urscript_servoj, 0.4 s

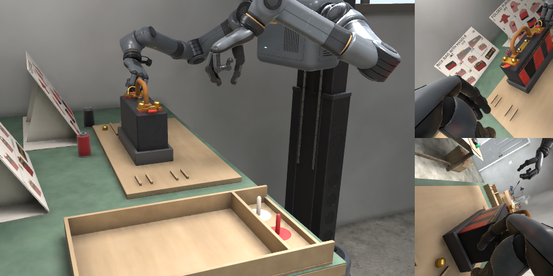R joints 22 51 -12 103 87 -68 -71, 607 -234 141, 43 10 -90, 2 99 13, 17, tips 17 23 123, 26 70 125, 6 44 75, -13 40 67. L joints 38 63 -14 109 76 -82 3, 600 267 288, -1 1 -100, -82 57 1, 22, tips 17 -27 124, 25 -66 125, 6 -66 125, -13 -41 66. Torso joints 698. Base. Camera 1334 1163 519, -57 -76 -32, -80 60 1
servoj([0.3917, 0.8875, -0.2135, 1.7949, 1.5194, -1.1873, -1.2433]) # right
rq_move(210) # right
set_thumb([0.017, 0.023, 0.123]) # right
set_index([0.026, 0.070, 0.125]) # right
set_middle([0.006, 0.044, 0.075]) # right
set_ring([-0.013, 0.040, 0.067]) # right
servoj([0.6601, 1.0980, -0.2426, 1.8995, 1.3307, -1.4267, 0.0611]) # left
rq_move(195) # left
set_thumb([0.017, -0.027, 0.124]) # left
set_index([0.025, -0.066, 0.125]) # left
set_middle([0.006, -0.066, 0.125]) # left
set_ring([-0.013, -0.041, 0.066]) # left
set_torso([0.698])
set_base([0.000, 0.000, 0.0000])

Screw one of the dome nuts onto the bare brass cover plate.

servoj([0.3624, 0.8133, -0.2771, 1.6999, 1.4816, -1.1189, -1.3430]) # right
rq_move(211) # right
set_thumb([0.017, 0.024, 0.124]) # right
servoj([0.6585, 1.0987, -0.2410, 1.8999, 1.3315, -1.4263, 0.0603]) # left
set_thumb([0.016, -0.028, 0.124]) # left
set_index([0.025, -0.066, 0.124]) # left
set_middle([0.006, -0.067, 0.125]) # left
set_ring([-0.013, -0.040, 0.066]) # left
set_base([0.000, 0.000, -0.0001])
